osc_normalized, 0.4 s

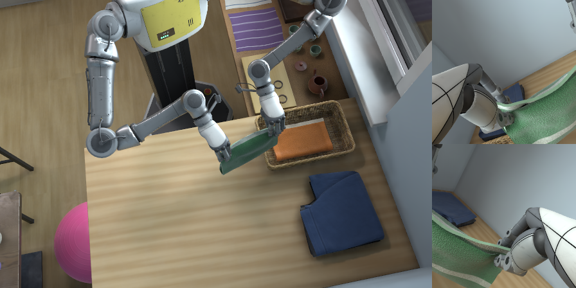R 609 -76 263, 36 3 -93, 93 1 36, 3, tips 16 37 135, 26 55 136, 7 57 136, -11 51 132. L 621 114 263, 36 -6 -93, -92 12 -37, 4, tips 16 -35 135, 25 -55 136, 7 -57 136, -11 -52 132. Base. Camera 1028 -311 1534, -34 16 -92, 51 86 -4

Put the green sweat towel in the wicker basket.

[0.027, 0.176, 0.011, -0.002, -0.001, -0.065, 1.00, 0.000, 0.000, 0.000, 0.000, 0.000, 0.000, 0.000, 0.000, 0.000, 0.000, 0.000, 0.000, 0.080, 0.168, 0.011, 0.002, 0.004, -0.064, 1.00, 0.000, 0.000, 0.000, 0.000, 0.000, 0.000, 0.000, 0.000, 0.000, 0.000, 0.000, 0.000, 0.000, 0.000, 0.000]
